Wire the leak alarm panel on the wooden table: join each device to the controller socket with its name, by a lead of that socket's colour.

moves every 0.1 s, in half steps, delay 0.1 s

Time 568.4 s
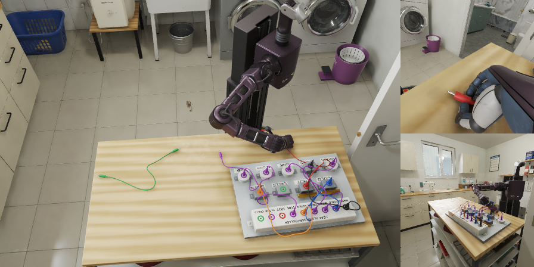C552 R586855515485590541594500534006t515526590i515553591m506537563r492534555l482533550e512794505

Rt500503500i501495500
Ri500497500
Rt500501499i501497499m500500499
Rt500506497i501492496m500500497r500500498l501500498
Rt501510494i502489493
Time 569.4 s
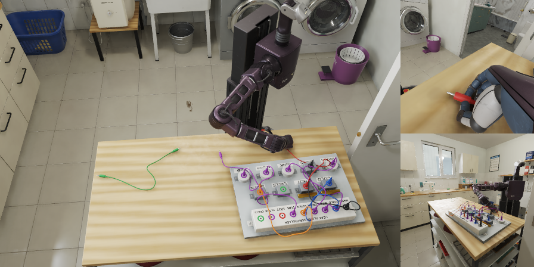C552 R586855515485590541594500534001t514528590i516548592m506537558r492534552l483533547e512794506

hold
Rm500500498r500500498l500500498
R503500501
hold
Rm500501498r500501499l500501499
R501494502498500501500t500507497i501492496
R501482502
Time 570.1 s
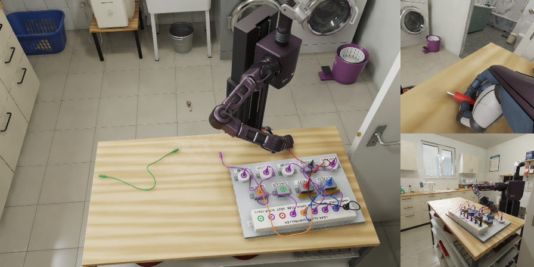C552 R586855515485590541594500534001t515528590i516548592m506537554r492534549l482533544e512794505

R501462502496498498500t501508497r499501499l500501499
R502440499491498494500
R502418499485498491500
R502400499481498488500
R502390496477496486500r500501499l500501500
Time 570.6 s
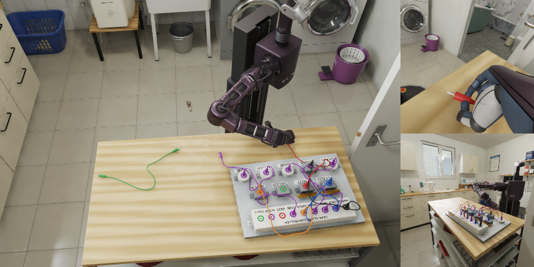C552 R586844514488593536594499535001t515528590i515548592m506538553r491535548l482534543e510788508

R502386496473496483500t501509496i502490495
R503384493472496482500t501511495i502489494
R503386493472496482500t502513493i503488492
R503392493475494482500t502514492i502486491
R504406495479496485500t503516491i502485490
